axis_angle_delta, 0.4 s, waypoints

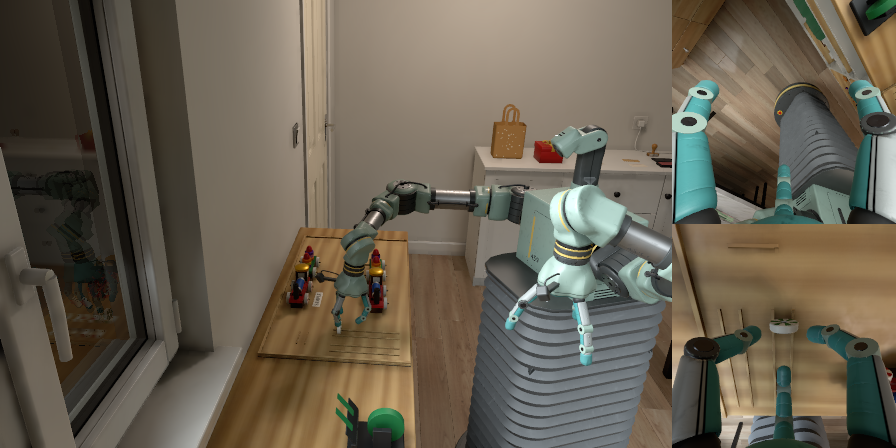R 609 -174 844, 13 -5 -99, -77 -64 -7, 57, tips 0 -37 147, 32 19 147, -32 18 147. L 364 400 1131, 0 0 -100, 85 -52 0, 142, tips 0 82 147, 71 -41 147, -71 -41 147. Base. Camera 965 1107 1697, -23 -89 -39, -97 25 0

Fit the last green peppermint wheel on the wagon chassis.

right position: 0.1 0.0 -3.3; rotation: -0.42 -0.89 -0.21 0.4; gripper: 4.6; thumb: 0.0 0.6 0.0; index: -0.5 -0.3 0.0; middle: 0.5 -0.3 0.0
left position: 0.0 0.0 0.0; rotation: 0.71 0.70 -0.01 0.1
base: 0.0 0.0 0.0
